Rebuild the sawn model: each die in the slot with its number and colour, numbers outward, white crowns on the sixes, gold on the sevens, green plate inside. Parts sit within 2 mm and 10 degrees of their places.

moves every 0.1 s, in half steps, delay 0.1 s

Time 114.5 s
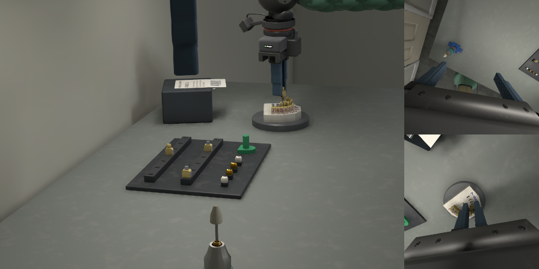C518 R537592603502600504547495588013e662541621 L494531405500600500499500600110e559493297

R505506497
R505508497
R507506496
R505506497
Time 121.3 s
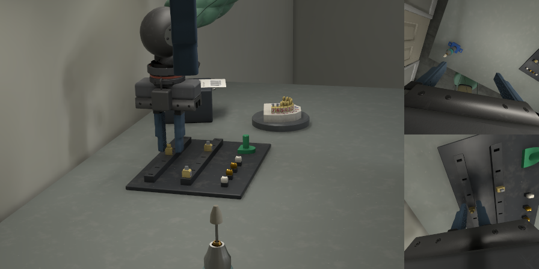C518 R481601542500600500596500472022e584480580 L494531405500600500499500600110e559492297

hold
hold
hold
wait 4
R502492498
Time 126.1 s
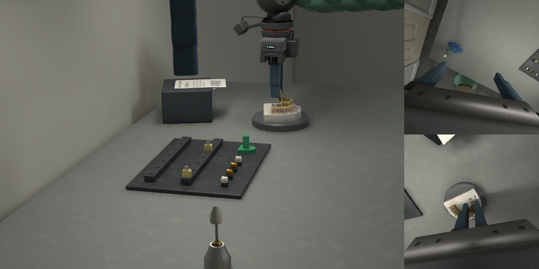C518 R536594603500600500531500595013e662540621 L494531405500600500499500600110e559493297

R505506497
R505506497
R505506497
R505510497
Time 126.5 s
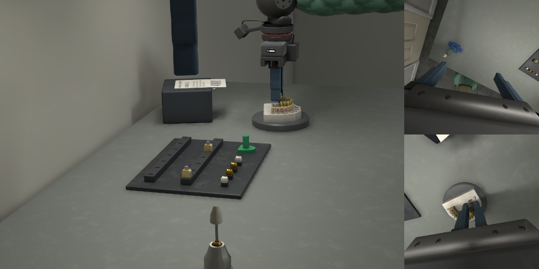C518 R536595603500600500531500595013e662540621 L494531405500600500499500600110e559493297

R504496499500500500500
R504496499
hold
hold
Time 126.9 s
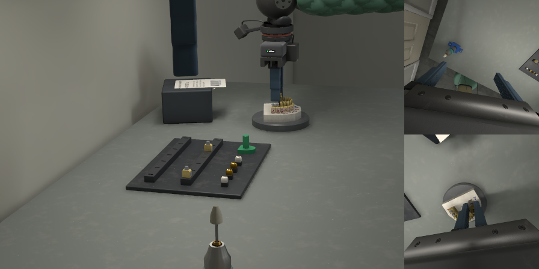C518 R536596603500600500531500595013e662540621 L494531405500600500499500600110e559493297

hold
hold
R505494497
R505490497
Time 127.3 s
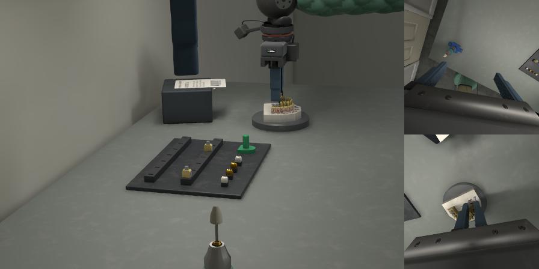C518 R536595603500600500531500595013e662541621 L494531405500600500499500600110e559493297

R504488497
R504486497
hold
R505496497
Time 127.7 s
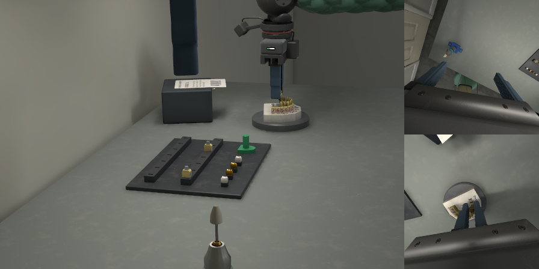C518 R536594603500600500531500595013e662541621 L494531405500600500499500600110e559493297

hold
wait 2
R504496497
hold
hold
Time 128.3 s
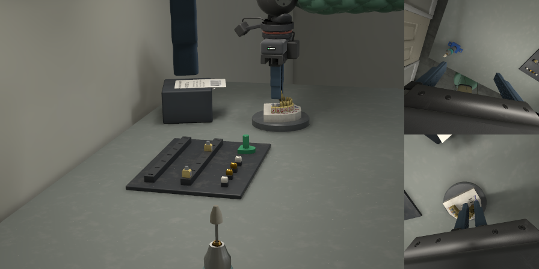C518 R536594603500600500531500595013e662541621 L494531405500600500499500600110e559493297

hold
hold
R504498499498500498500
R506502499495500495500
R506504499496500493500
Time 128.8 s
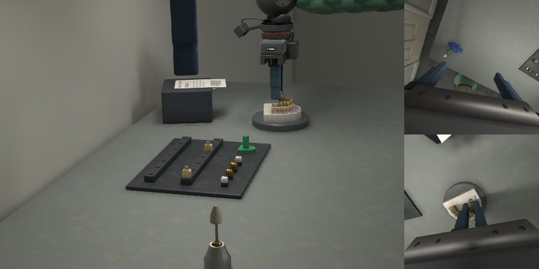C518 R536595603501600499531501595013e662540621 L494531405500600500499500600110e559493297

R505504497
R504502497
R506504499
R506508499
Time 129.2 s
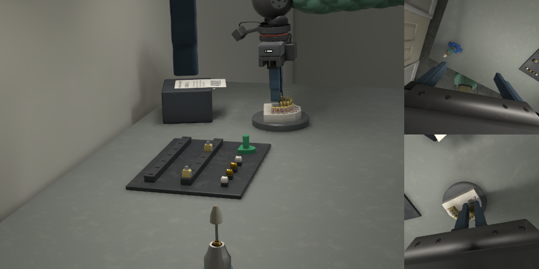C518 R536596603504600498531501595013e660535621 L494531405500600500499500600110e559493297

R506512499
R504492499
hold
hold
